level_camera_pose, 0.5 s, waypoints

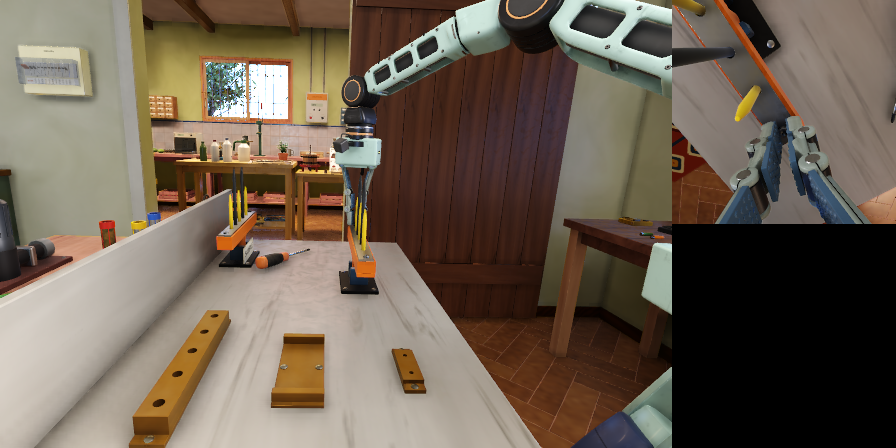R 52 171 840, 0 100 0, -96 0 28, 8. Base. Camera 293, 1 22 98, 100 -3 0
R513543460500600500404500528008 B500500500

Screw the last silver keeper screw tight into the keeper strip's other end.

R513543460500600499483500599000
